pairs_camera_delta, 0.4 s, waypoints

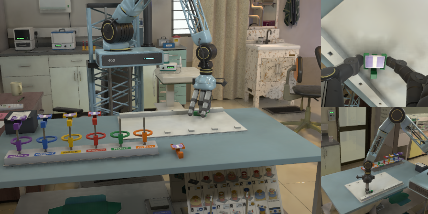R 214 16 1746, 0 97 24, -41 22 -88, 43, tips 0 -34 176, 30 122 160, 0 32 178, -30 123 159. Base. Camera 524, -1 -96 -27

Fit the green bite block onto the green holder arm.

position x=-1 y=-2 z=-22 grip=-15 thumb thumb_x=+0 thumb_y=+10 thumb_z=-3 index index_x=+0 index_y=-13 index_z=+9 middle middle_x=+0 middle_y=-15 middle_z=-4 ring ring_x=+0 ring_y=-13 ring_z=+10 | base forward=+0 left=+0 turn_left=+0.0
